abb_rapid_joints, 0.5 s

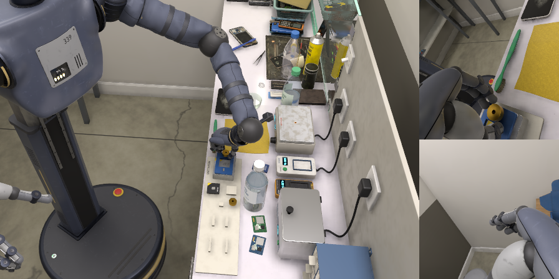R joints 59 105 -44 144 46 -63 140, 460 -372 500, 76 36 -54, 45 -89 3, 96, tips 15 -12 123, 21 106 124, 4 106 125, -13 107 122, -28 104 102. L joints 56 36 -81 72 82 -105 -155, 443 273 60, 0 0 -100, 97 -23 0, 27, tips 15 -26 124, 24 -68 125, 6 -68 126, -10 -40 64, -22 -40 58. Torso joints 777. Base. Camera 896 -499 1097, -38 56 -74, 83 56 1
T_ROB_R: MoveAbsJ [59.0,104.9,-44.1,143.7,46.5,-62.7,140.1], vmax, fine, tool0;
T_ROB_R: g_MoveTo 96.0;
T_ROB_R: Set_thumb [14.9,-12.0,123.1];
T_ROB_R: Set_index [21.1,105.6,124.2];
T_ROB_R: Set_middle [3.9,106.3,125.3];
T_ROB_R: Set_ring [-12.5,106.7,121.6];
T_ROB_R: Set_little [-28.1,104.4,102.2];
T_ROB_L: MoveAbsJ [55.8,35.7,-81.1,72.4,82.2,-104.7,-155.4], vmax, fine, tool0;
T_ROB_L: g_MoveTo 27.1;
T_ROB_L: Set_thumb [14.9,-26.2,124.2];
T_ROB_L: Set_index [23.6,-68.3,125.0];
T_ROB_L: Set_middle [6.3,-68.3,125.6];
T_ROB_L: Set_ring [-10.3,-40.4,64.3];
T_ROB_L: Set_little [-22.1,-39.9,58.0];
Set_torso [777.4];
Set_base [0.0,0.0,0.0];

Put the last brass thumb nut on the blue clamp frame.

T_ROB_R: MoveAbsJ [58.9,104.9,-44.4,143.8,46.2,-62.6,140.3], vmax, fine, tool0;
T_ROB_L: MoveAbsJ [61.4,38.0,-86.2,76.9,87.7,-104.6,-152.7], vmax, fine, tool0;
T_ROB_L: Set_thumb [15.0,-25.9,124.2];
T_ROB_L: Set_index [23.6,-67.4,125.0];
T_ROB_L: Set_middle [6.3,-68.2,125.6];
T_ROB_L: Set_ring [-10.3,-40.4,65.7];
T_ROB_L: Set_little [-21.1,-39.8,59.2];
Set_torso [778.5];
Set_base [0.0,0.1,0.0];
